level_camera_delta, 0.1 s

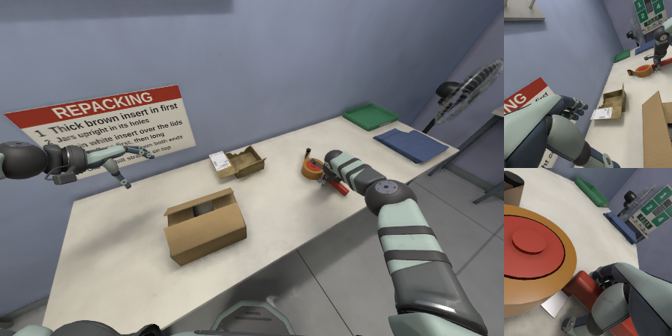R 376 632 521, -6 99 12, 87 0 48, 61, tips 13 3 104, 18 76 106, 3 76 106, -10 76 102. L -321 349 327, 41 91 9, -36 25 -90, 81, tips 13 11 103, 18 -90 104, 3 -90 105, -11 -90 103. Base. Head 2 46. Camera 648, 0 72 69, 100 0 0

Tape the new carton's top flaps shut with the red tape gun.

R500500500500500500499t500502500i500500500m500498500r500499500 L500500500i500500500m500501500r500500500 E500500
